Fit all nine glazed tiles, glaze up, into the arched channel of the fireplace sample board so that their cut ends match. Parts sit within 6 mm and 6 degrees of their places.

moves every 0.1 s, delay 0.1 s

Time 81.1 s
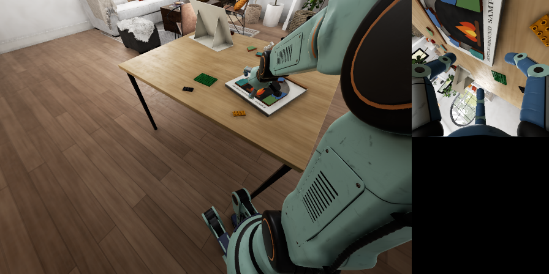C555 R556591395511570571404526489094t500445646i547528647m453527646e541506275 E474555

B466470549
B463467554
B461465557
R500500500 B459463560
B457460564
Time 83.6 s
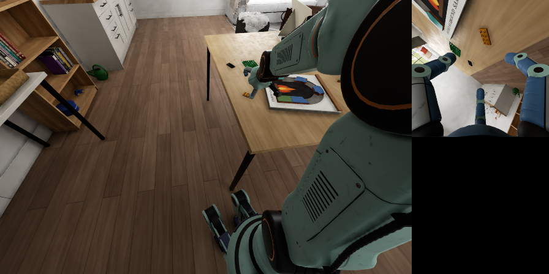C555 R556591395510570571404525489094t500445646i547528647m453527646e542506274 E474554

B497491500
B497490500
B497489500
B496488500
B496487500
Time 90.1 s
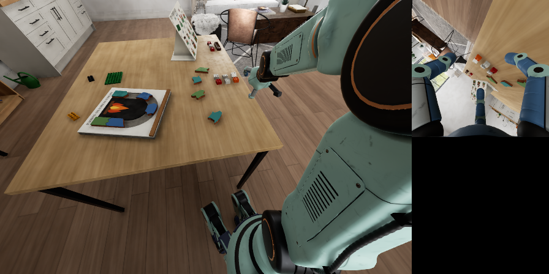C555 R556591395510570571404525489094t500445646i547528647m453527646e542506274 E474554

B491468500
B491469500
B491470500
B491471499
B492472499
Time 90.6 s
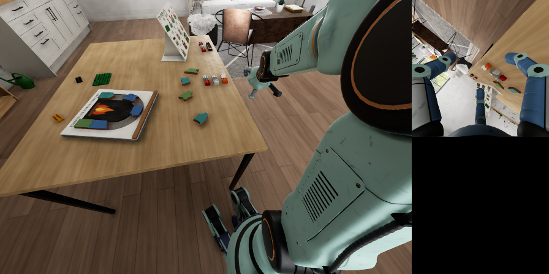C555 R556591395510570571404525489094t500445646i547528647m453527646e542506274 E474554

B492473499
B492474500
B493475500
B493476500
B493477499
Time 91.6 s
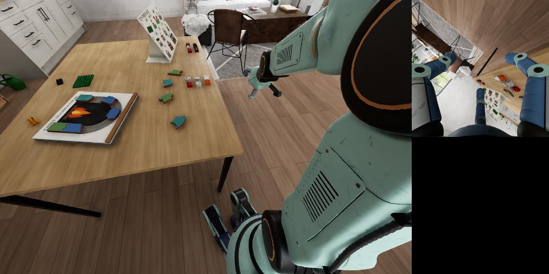C555 R556591395510570571404525489094t500445646i547528647m453527646e541506274 E474554

B496484500
B496485499
B496486499
B496487500
B497489500
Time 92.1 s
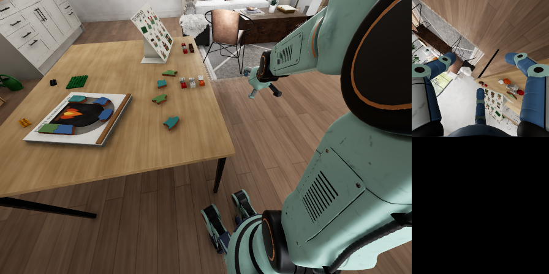C555 R556591395510570571404525489094t500445646i547528647m453527646e541506274 E474554

B497491500
B497492500
B498492500
B498494500
B499495500
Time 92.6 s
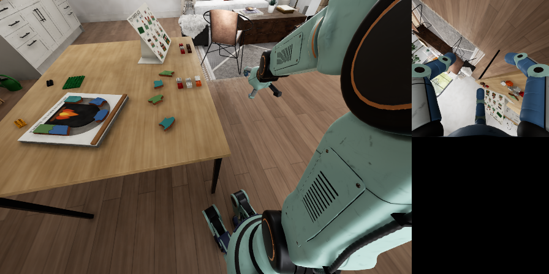C555 R556591395510570571404525489094t500445646i547528647m453527646e542506273 E474554

B499497500
B499498500
hold
B501496500
B504490499
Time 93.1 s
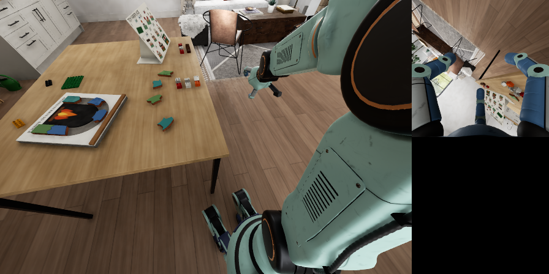C555 R556591395510569571404526489094t500445646i547528647m453527646e542506274 E474554

B506484499
B507478498
B509473498
B510469498
B511466498
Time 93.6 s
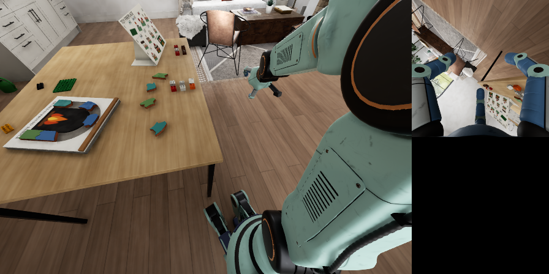C555 R556591395510570571404526489094t500445646i547528647m453527646e542506274 E474554

B511466497
B511466497
B510468498
B510470498
B508475498
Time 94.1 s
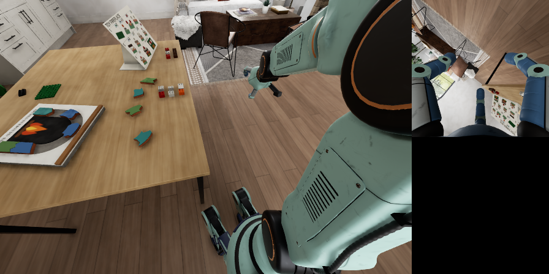C555 R556591395510570571404525489094t500445646i547528647m453527646e541506272 E474554

B507481498
B504487499
B502493500
B501497502
B502498506
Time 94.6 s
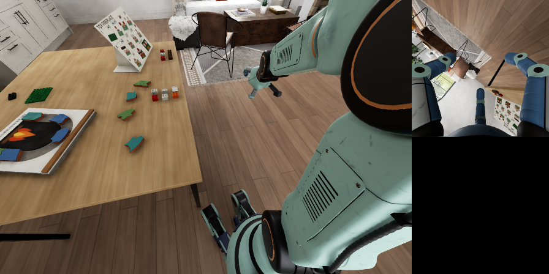C555 R556591395510570571404525489094t500445646i547528647m453527646e542506274 E474554

B504494512
B506490518
B508487524
B510484529
B511481534
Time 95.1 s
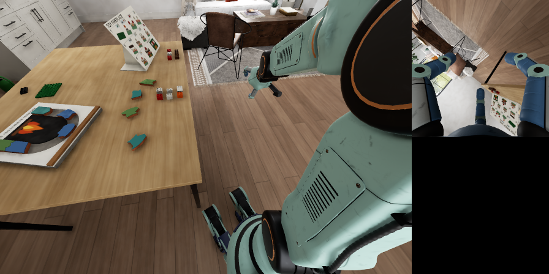C555 R556591395511570571404526489094t500445646i547528647m453527646e542506273 E474554

B513478540
B515476545
B517474549
B519471554
B520469558
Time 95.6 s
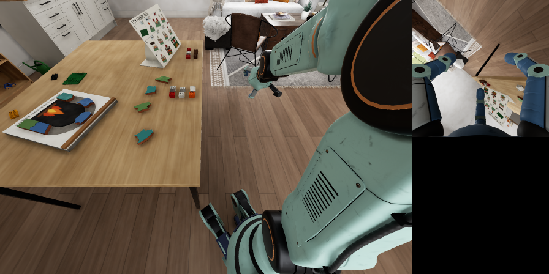C555 R556591395511570571404526489094t500445646i547528647m453527646e542506274 E474554

B521468561
B522467563
B523465567
B524464568
B525463570
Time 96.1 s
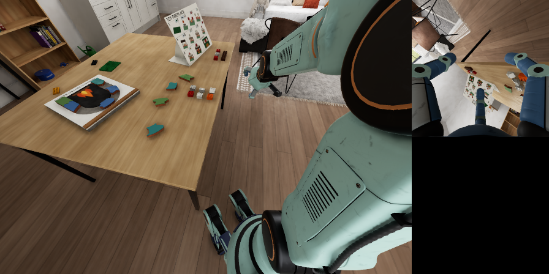C555 R556591395511570571404526489094t500445646i547528647m453527646e542506274 E474554

B525463571
B525463571
B525462573
B525462572
B524463570
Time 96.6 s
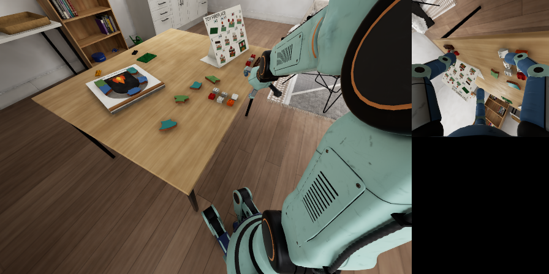C555 R556591395511570571404525489094t500445646i547528647m453527646e542506274 E474554

B524465568
B523466566
B523466565
B522466563
B520469559
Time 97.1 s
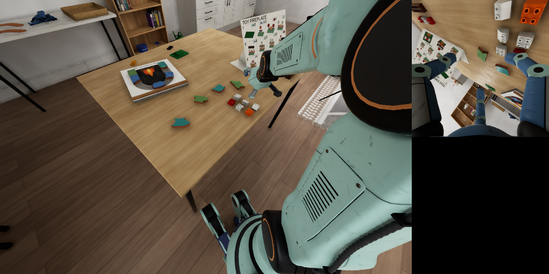C555 R556591395511570571404525489094t500445646i547528647m453527646e542506274 E474554

B519471555
B517473551
B516475547
B514477542
B512480537
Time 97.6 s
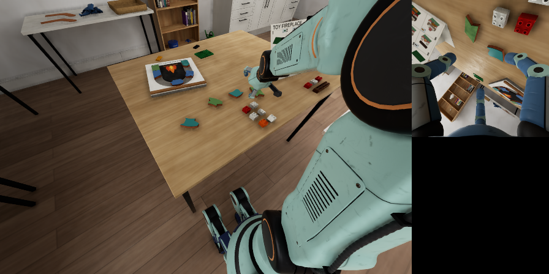C555 R556591395511570571404526489094t500445646i547528647m453527646e542506274 E474554

B510483531
B509486526
B507490520
B504493514
B502495509
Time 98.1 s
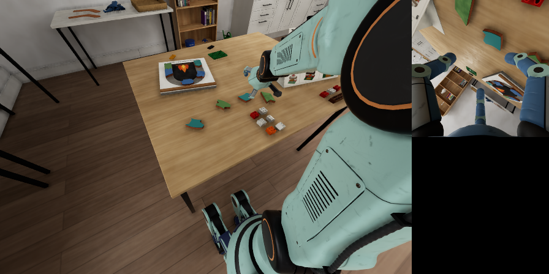C555 R556591395510570571404526489094t500445646i547528647m453527646e542506273 E474554

hold
hold
hold
R510503505500502499500
R521507511498503499500
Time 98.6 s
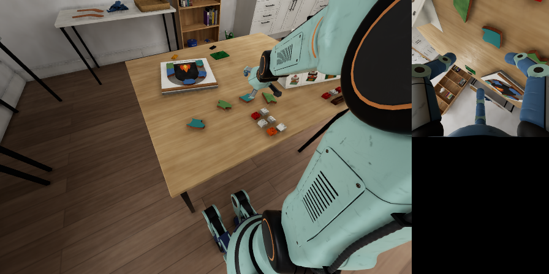C555 R557591396512569571404526490094t500445646i548528647m453527646e542506275 E474554

R529510517492504498500
R534510520485504497500
R533510519480504498500
R529509517477504500500
R526509516476504502500
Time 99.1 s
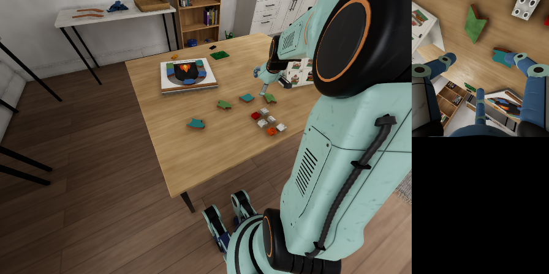C555 R574597405518587547404526489094t500445646i548528647m453527646e547514294 E474554

R525510515477505504500
R525511515479505507500
R524512514481505509500
R523516513484504510500
R520520512486502509500
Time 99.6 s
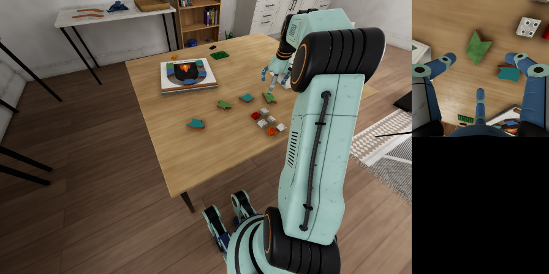C555 R586604411507599510401508490094t500445646i548528647m453527646e560536321 E474554

R514523508491500507500
R508522505496499504500
R503512502
hold
R499500500500500500500
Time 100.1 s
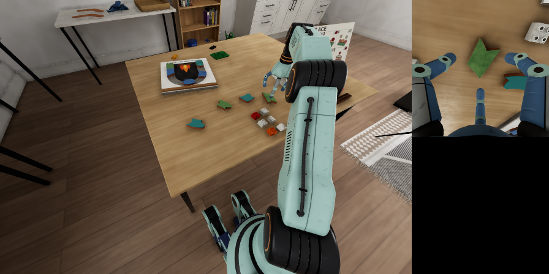C555 R591613413500600500401500489094t500445646i548528647m453527646e567549329 E474554

hold
hold
R498503501500499500500
R495508501500498500500
R494512501500498500500
R494514501500498500500
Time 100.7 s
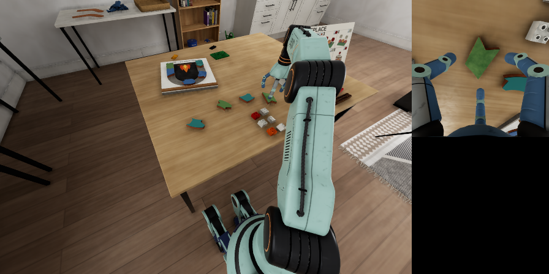C555 R589616414500600500401500487094t500445646i548528647m453527646e566549330 E474554

R497518501
R499520501
R500517500
R500510500
hold
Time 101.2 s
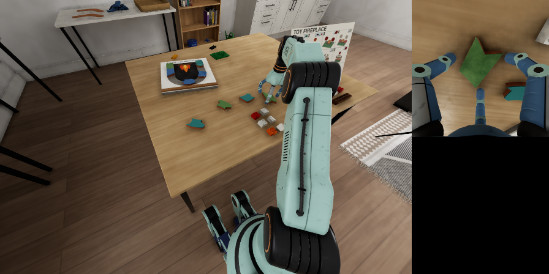C555 R588624414500600500401500486094t500445646i548528647m453527646e565550331 E474554

R500501500
Rt500505500i496497500m505497500
hold
Ri496497500
Rt500505500i496498500m504497500
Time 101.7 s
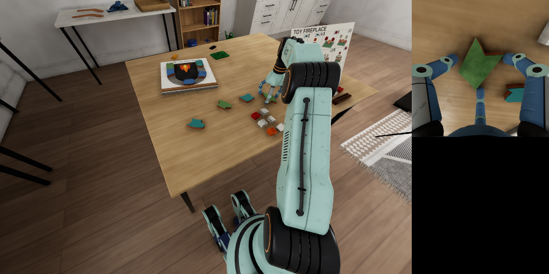C555 R588625414500600500401500486085t500450646i544525647m457525646e565550331 E474554

Rt500505500i495498500m504497500
Rt500505500i496498500m504497500
Rt500505500i496498500m504498500
Rt500505500i496497500m504498500
Rt500505500i496497500m504498500
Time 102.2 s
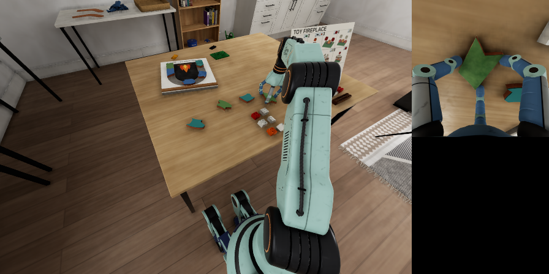C555 R588625414500600500401500486071t500457647i539522647m462522646e565550331 E474554

Rt500501500i496497500m504498500
Rt500499500i496497500m499500500
Ri496497500m499500500
Rt500503500i498498500m503498500
Rt500510498i492495498m510494498
Rt500515497i486492496m517490496
Rt500515496i484490495m515490495
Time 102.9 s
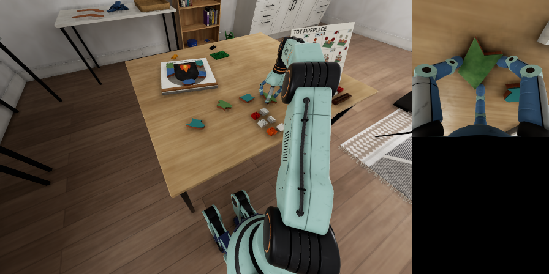C555 R588625414500600500401500486063t500458646i533520646m467520646e565550331 E474554

Rt500517496i487490496m514488495
Rt500518496i491489497m509489497
Rt500516496i493488497m508488497
Ri494488497m507488497
hold
R500498500i494487497m506487497
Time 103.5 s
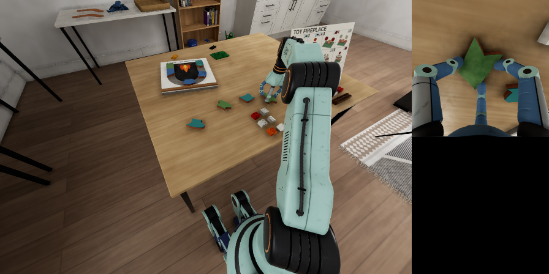C555 R588625414500600500401500486056t500459646i528519645m472519645e565550331 E474554

R499488500500501500500
R498475499500504500500
R493465496503511498500i495488497m505487497
R488460494508518496500
R481462491512521495500
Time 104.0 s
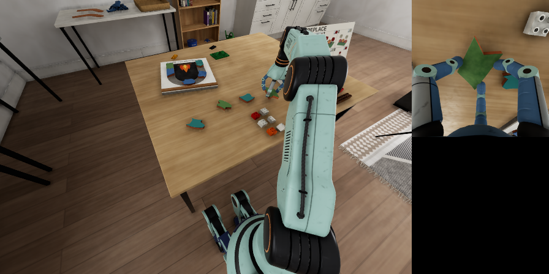C555 R585611413503600505400503502057t500458646i528518645m472518645e561541325 E474554

R476469489515522494500i496488497m504487497
R473476488518521496500
R471481487521520498500i497487497m503486497
R471486486522519502500
R471489486522518507500
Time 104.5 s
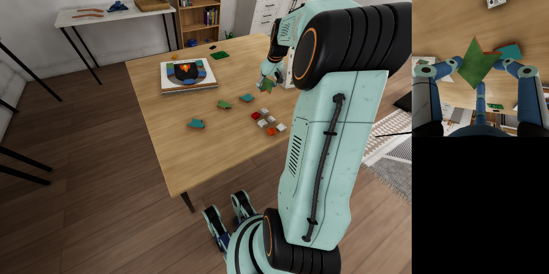C555 R571598407515592536409499541057t500457646i528517645m472517645e548518301 E474554

R472491487521517510500
R470492486521517513500
R469493486520516516500
R468493486518515518500
R466493485515514519500
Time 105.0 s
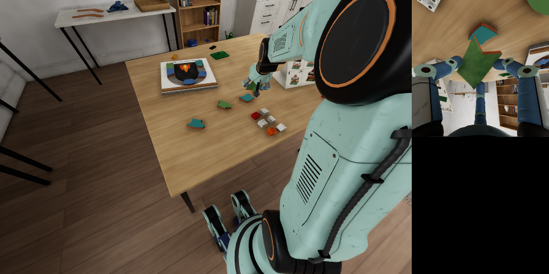C555 R553593400509574566434454560057t500457646i528517645m472517645e542508281 E474554

R466494485511511519500
R470495488507508516500
R477496491502505511500
R486498495500502506500
hold
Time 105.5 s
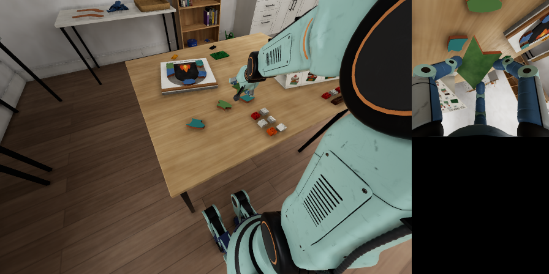C555 R541591395501569572453437562057t500456646i528517645m472517645e541506273 E474554

hold
hold
hold
B499503500
B498508501
B497513501
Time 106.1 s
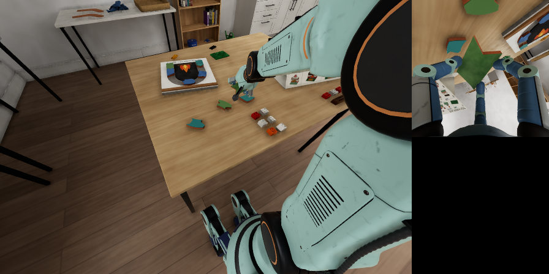C555 R540591394501570572453437562057t500456646i528517645m472517645e541506272 E474555

B496517500
B495520500
B494523501
B493526501
B493529500
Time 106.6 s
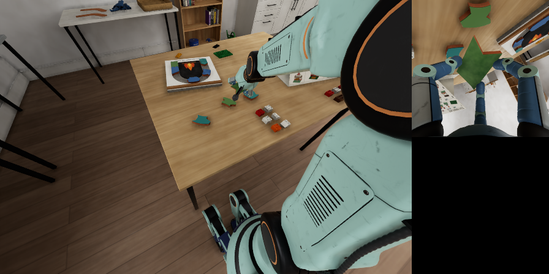C555 R540591395501570572453437561057t500456646i528517645m472517645e540506272 E474554

Rt500519496i498489498m503488497 B492532500
B491535501
B491536501
B491537501
B491537501
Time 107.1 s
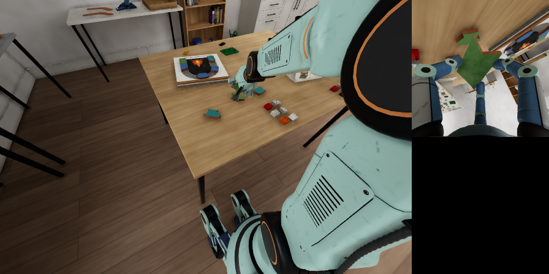C555 R540591395501569572453437561057t500456647i528517645m472517645e540506272 E474554

B490538501
B490537501
B491537501
B491536501
B491536501
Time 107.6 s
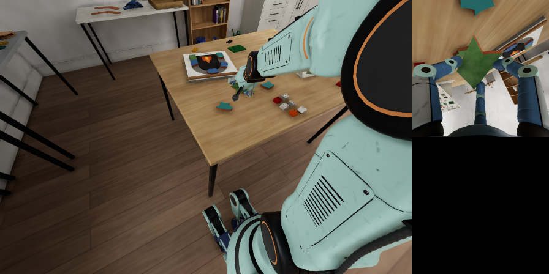C555 R540591395501569572453437561057t500456647i528517645m472517645e540506271 E474554

B492533501
B493531500
B493528500
B493525501
B494521501
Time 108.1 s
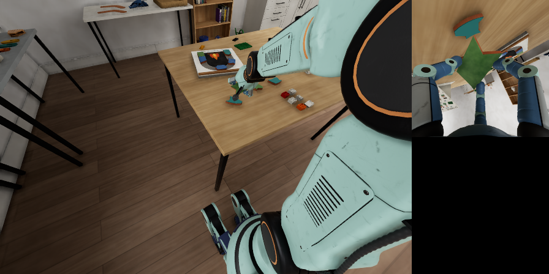C555 R540591395501569572453437561057t500456647i528517645m472517645e541506272 E474554

B496518500
B497514500
B498510500
B498506500
B500503500
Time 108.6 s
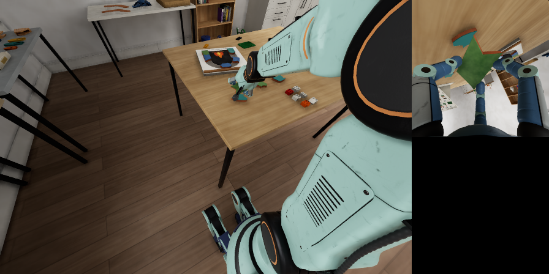C555 R540591395501569572453437561057t500456647i528517645m472517645e542506273 E474554

B503503499
B509508497
B516513495
B522519492
B527524490
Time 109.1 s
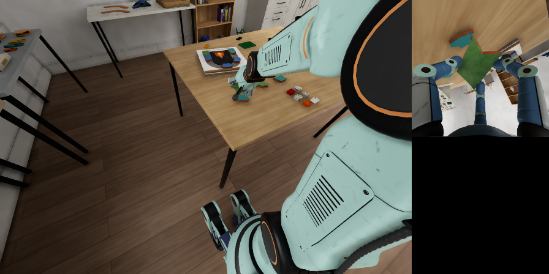C555 R540591395501569572453437561057t500456647i528517645m472517645e540506274 E474554

B531527489
B535530488
B537532487
B540535486
B541536486
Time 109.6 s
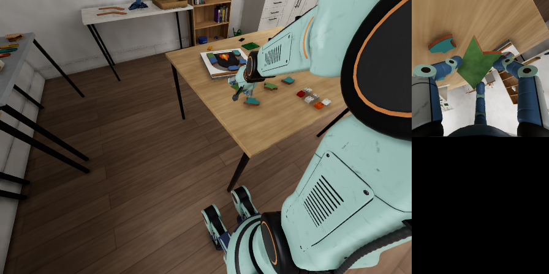C555 R540591395501569572453437561057t500456647i528517645m472517645e542506273 E474554

B542536485
B541535485
B539533486
B537532487
B533529489
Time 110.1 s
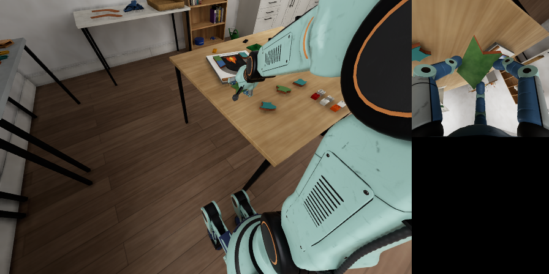C555 R540591395501569572453437561057t500456647i528517645m472517645e539506274 E474554

B528524490
B523520492
B518516493
B513511495
B506505498
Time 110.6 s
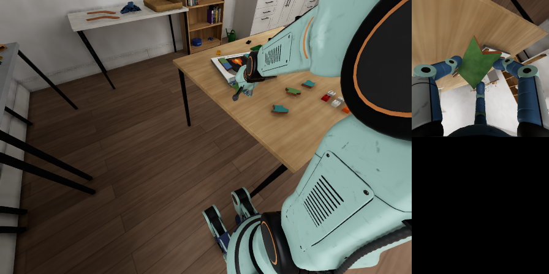C555 R541591395501570572453437562057t500456647i528517645m472517645e541506273 E474554

B504502498
B507502492
B514505482
B523508473
B531510465
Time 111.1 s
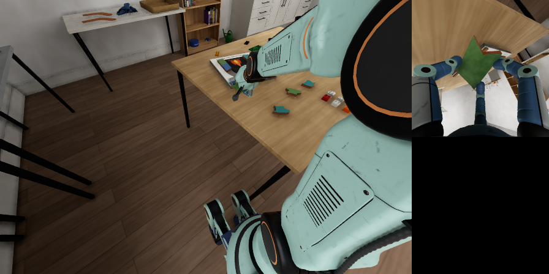C555 R540591395501569572453437561057t500456647i528517645m472517645e540506274 E474554

R499500501 B537511458
B543513451
B550514443
B555515437
B559516432
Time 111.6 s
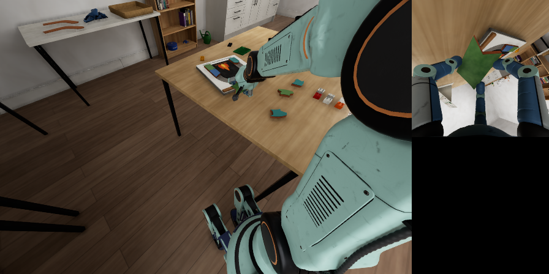C554 R540591395501569572453437561057t500456647i528517645m472517645e540506276 E474554

B561517429
B565518425
B567518423
B569518421
B568518422
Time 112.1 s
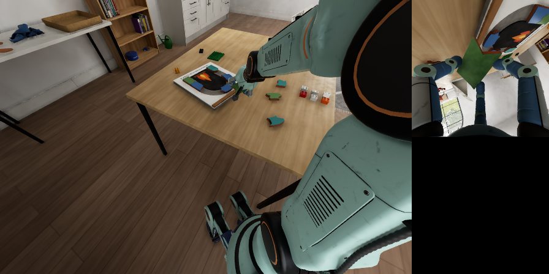C555 R540591395501569572453437561057t500456647i528517645m472517645e539506276 E474554

B567518423
B567518423
B565517425
B562517428
B557516434
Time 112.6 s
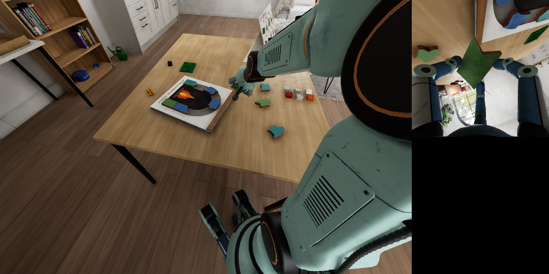C555 R540591394501570572453437562057t500456647i528517645m472517645e542506272 E474555

B553515438
B546513446
B541512453
B536511459
B529509467
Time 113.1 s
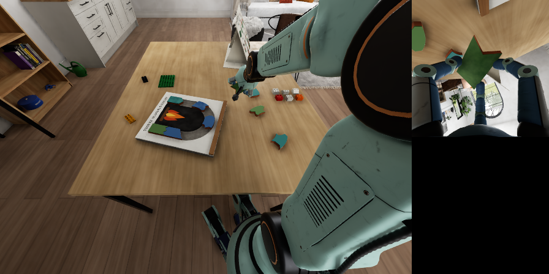C555 R540591395501570572453437561057t500456647i528517645m472517645e540506274 E474554

B521507475
B513504484
hold
hold
hold
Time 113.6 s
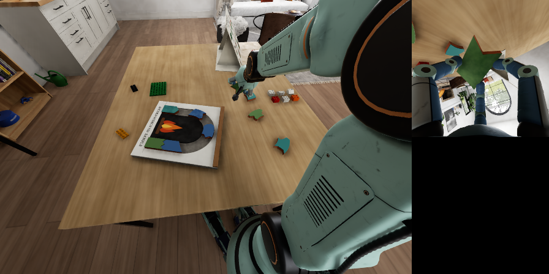C555 R540591394501570572453437562057t500456647i528517645m472517645e542506272 E474555

hold
hold
hold
R489501498500500502500
R476502496500499505500
